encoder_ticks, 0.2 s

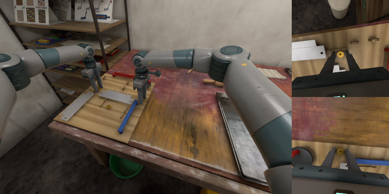R joints 96 9 -103 77 -81 80 -2, 661 21 23, 0 0 -100, -93 37 0, 40. L joints 97 32 -108 59 -78 80 97, 770 327 23, 0 0 -100, 95 -31 0, 40. Torso joints 605. Base. Head 0 42. Camera 141 2 516, 74 0 -67, 0 -100 0
3144,2147,877,2926,1124,2956,2031,40,3148,2410,819,2717,1165,2963,3151,40,605,0,0,2048,2048,2525

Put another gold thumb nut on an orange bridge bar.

3143,2147,876,2926,1123,2954,2031,40,3146,2409,819,2715,1164,2961,3151,40,605,0,0,2048,2046,2525
